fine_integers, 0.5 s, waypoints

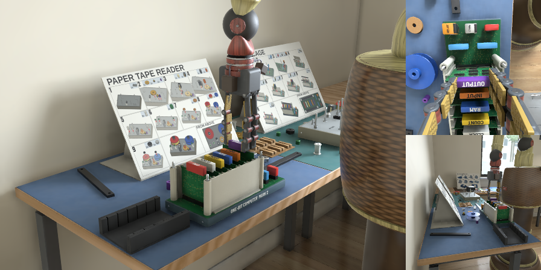R 408 176 148, 0 0 -100, -100 9 0, 52. Base. Camera -224 1118 538, 59 -74 -32, -79 -62 -1
40783,17605,14759,-21136,23198,17,5247,0,0,0

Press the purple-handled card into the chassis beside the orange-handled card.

40688,17550,12672,-21134,23192,12,4369,-7,-11,0
